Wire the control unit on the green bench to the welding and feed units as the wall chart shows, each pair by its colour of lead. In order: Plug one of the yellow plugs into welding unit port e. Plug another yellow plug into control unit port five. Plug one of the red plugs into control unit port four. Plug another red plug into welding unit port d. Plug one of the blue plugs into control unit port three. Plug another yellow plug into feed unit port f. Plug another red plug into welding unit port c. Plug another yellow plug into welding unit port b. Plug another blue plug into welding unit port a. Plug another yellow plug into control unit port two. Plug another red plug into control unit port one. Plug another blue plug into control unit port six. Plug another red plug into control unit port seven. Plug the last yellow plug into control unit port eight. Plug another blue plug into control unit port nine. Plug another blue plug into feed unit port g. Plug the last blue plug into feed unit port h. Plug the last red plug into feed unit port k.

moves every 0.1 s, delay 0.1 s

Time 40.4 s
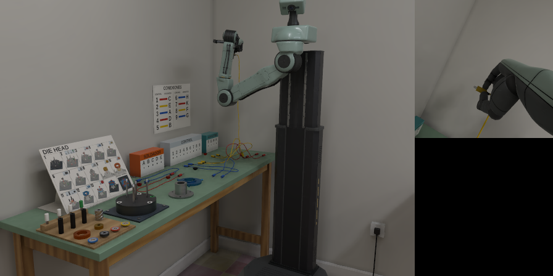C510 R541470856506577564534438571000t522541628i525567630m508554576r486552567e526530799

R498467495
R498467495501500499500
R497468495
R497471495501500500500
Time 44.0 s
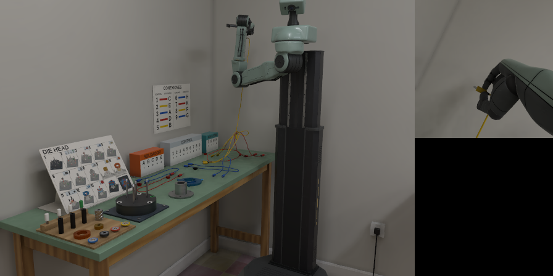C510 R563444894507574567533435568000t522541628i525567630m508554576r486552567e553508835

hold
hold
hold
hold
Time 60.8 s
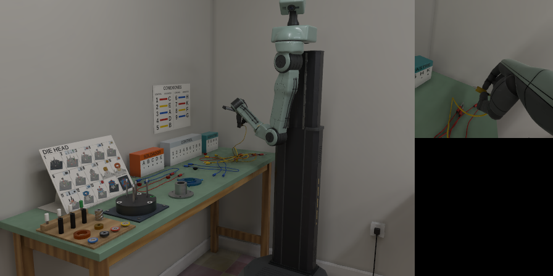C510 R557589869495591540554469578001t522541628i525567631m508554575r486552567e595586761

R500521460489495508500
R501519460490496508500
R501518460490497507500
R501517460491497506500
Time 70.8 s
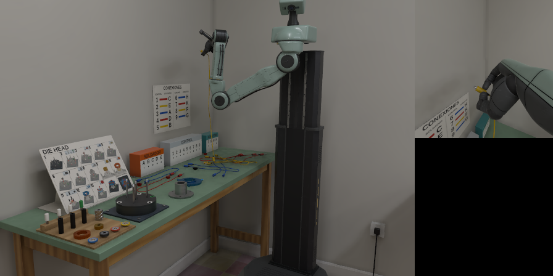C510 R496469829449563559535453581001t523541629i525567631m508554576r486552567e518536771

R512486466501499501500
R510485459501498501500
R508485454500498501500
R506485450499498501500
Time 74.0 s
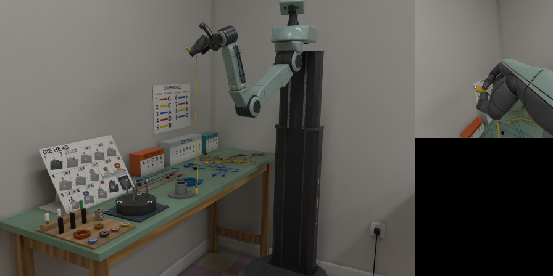C510 R480475704427554541518457589001t522540628i525567631m508554576r486551568e546536684

R501500500
R502501503
R508505513500499501500
R514508526
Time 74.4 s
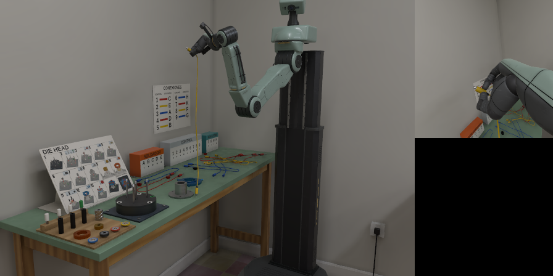C510 R481476706426554541518458589001t522540628i525567631m508554576r486551568e547539685

R520511537498501499500t501505498
R523513544497502498500i501495497
R524515546496502498500t501506498r500501499
R524516546496503498500t501507497i501494496
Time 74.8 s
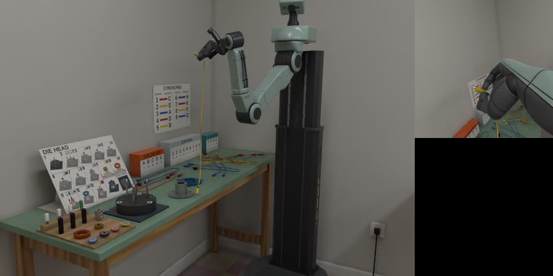C510 R491482724427556539518461590001t523541628i525567631m508554576r486551568e547547692

R524517546497503498500t501508497i501493496m500500499
R523519545499504498500t501509496i501492495
R521524543500506498500
R518529541501509498500
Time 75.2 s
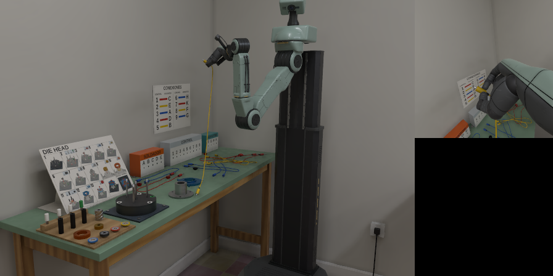C510 R501491744430559541522463590001t523541628i525567631m508554576r486552567e548556702

R512536537502510498500
R507542532503509498500
R502546525503505499500
R497548519501501501500
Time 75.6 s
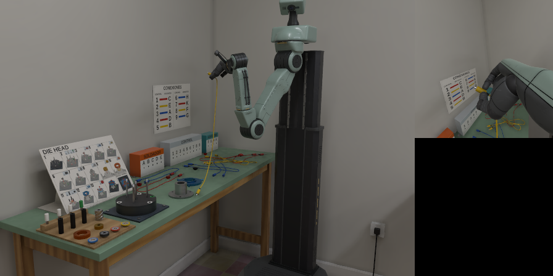C510 R505509758436559550531459586001t523541628i525567631m508554575r486552567e559571720

R493549515498498502500
R489550513495496502500
R485550512491493501500
R481549512488492501500
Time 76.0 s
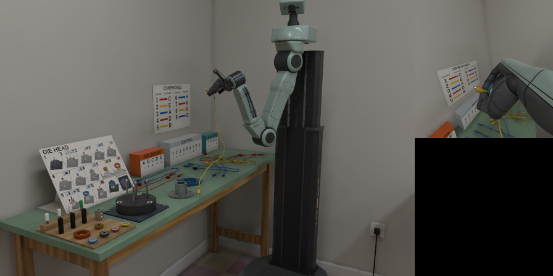C510 R500531765432560542527467590001t523541628i525567631m508554575r486552567e576582735

R478546511485493500500
R475546511483494499500
R472545510483496498500
R471543509484498497500
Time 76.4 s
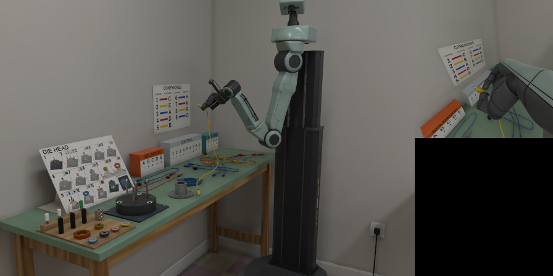C510 R489552769429568521519489598001t523541628i525567631m508554575r486552567e581584743

R469543508485500496500
R469542508485502495500
R469542509486503494500
R470543510486504493500
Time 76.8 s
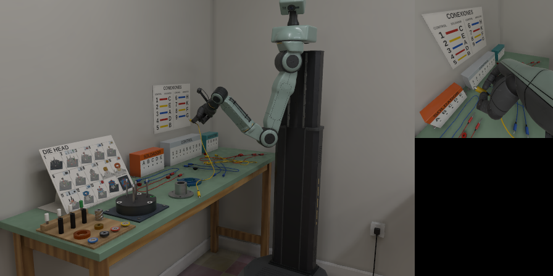C510 R476573772435576507521509597001t523541628i525567631m508554575r486552567e576583746

R471544511487504493500
R472544512488505492500
R474544514489506491500
R476544515489506491500
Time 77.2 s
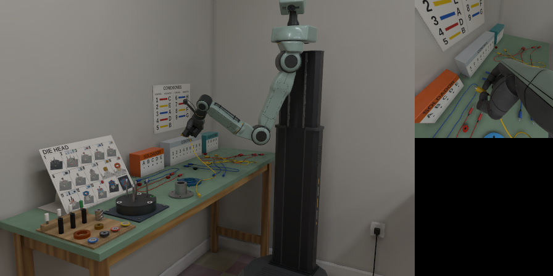C510 R465594777445583497532524592001t523541628i525567631m508554575r486552567e566580750

R477544515490506491500
R479543516492506491500
R480543516493504493500
R480542516494502496500
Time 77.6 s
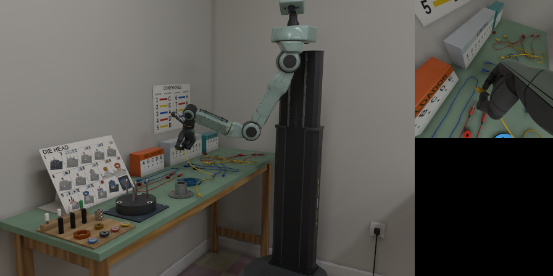C510 R456615784456589490543531585001t523541628i525567631m508554575r486552567e555575754

R481536515496501498500
R482530513497501499500
R484523510
R486516507
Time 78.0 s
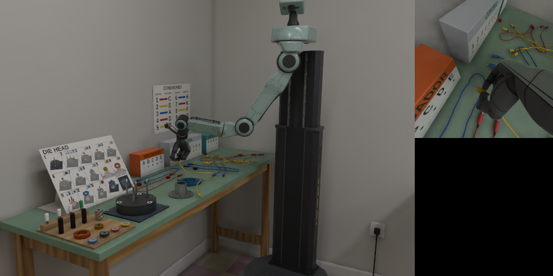C510 R449630790458590486546534582001t523541628i525567631m508554575r486552567e548570758

R491507504
hold
R499498500t500507497i501493496
Rt500505498i501496498
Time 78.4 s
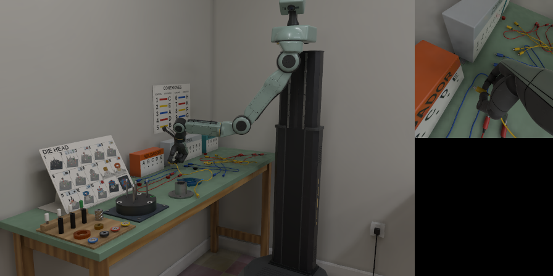C510 R447632791458589486545534582001t522541628i525567631m508554575r486552567e546569758

Rt500504498
Rm500500501
Rr500499501
hold
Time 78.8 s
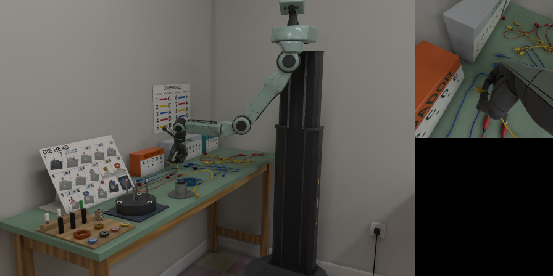C510 R447632791458589486545534582001t522541628i525567631m508554576r486552568e546569758

hold
R492501503500501500500
R483503507499502499500
R481502509499502499500
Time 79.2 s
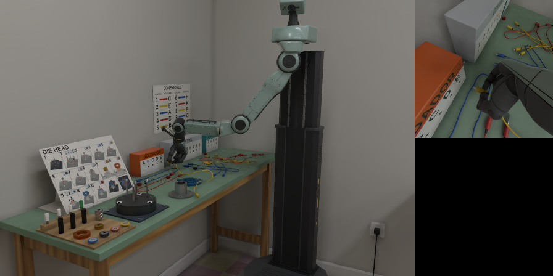C510 R443632792458590486547535581001t522541628i525567631m508554576r486551568e541565759

R485501509500502499500t501505498i501495497
R489499507t501506498i501494497r500501499
R492498505t501507497i501493496
R494499503t500506498i501494497m500500499
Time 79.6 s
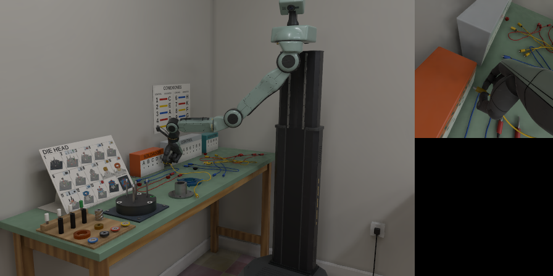C510 R438632795458590487548534581001t522541628i525567631m508554576r486552568e534558762

R496500502t500503499i501496498
R497500501
Rm500500501r500499501
hold
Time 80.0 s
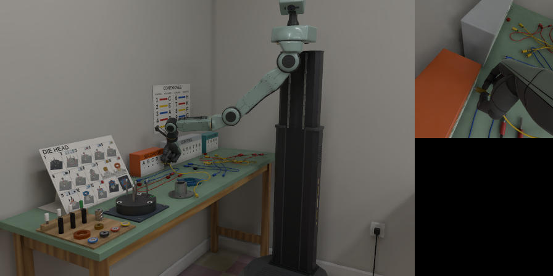C510 R436633796458590487548534581001t522541629i525567631m508554576r486552567e532557762

hold
hold
R500500500t500505498i500495497m500500501
Rt501509496i501492495r500500501
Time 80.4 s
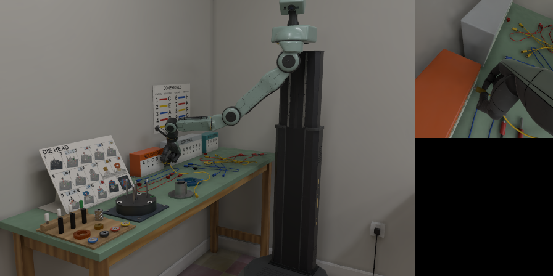C510 R436632796458590487548534581001t522541629i525567631m508554577r486551568e532557762

R498499501t501512494i502489493
R497499502m500500499r500501500
Rt502513494i503487493r500501499
Rt502515493i503485491
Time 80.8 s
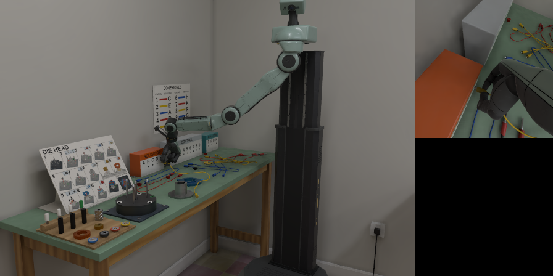C510 R436632796459590487548534581000t522541628i526568631m508554577r486552569e531556762

Rt503518491i503482489
R498499500t503520489i502480486r500500499
R499499500500500500500t504519490i503480487m500500499
R500500500t504516492i504483490r500500499
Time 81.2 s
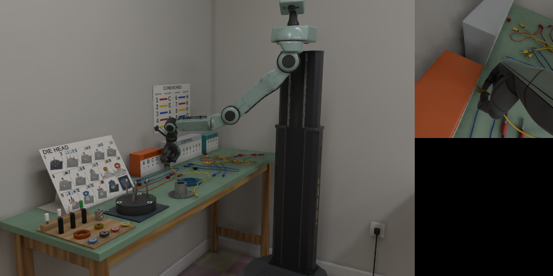C510 R436632796458590487548534581000t521542629i524568631m508554576r486552567e531556762

R498500501t503513493i503486491m500501499
R495499503t503512494i503487492
R493499504t503514492i503485490
R491498504t504517491i503482488
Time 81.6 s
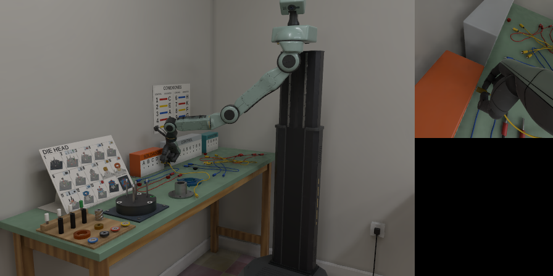C510 R435632797459590487549534580000t520542628i527568632m508555575r486552567e529554763

R490497504t505519490i502480486
R490497504t506521488i503477484
Rt507524486i505476482
Rt508525485i506475481
